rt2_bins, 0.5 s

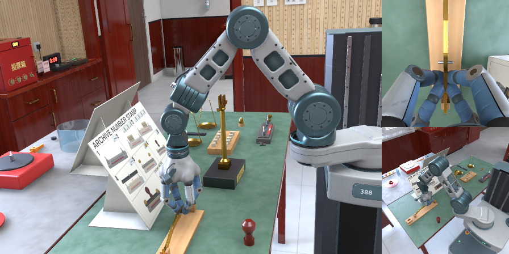R 199 -489 832, 0 0 -100, -72 -69 0, 6, tips 0 -12 155, 13 0 156, 0 13 156, -12 0 156. Base. Camera 1159 -172 1413, -91 -26 -33, -25 96 -7

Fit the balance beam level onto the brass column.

0 107 128 187 128 128 127 255 128 128 128 128 128 128 128 128 128 128 128 128 128 128 128
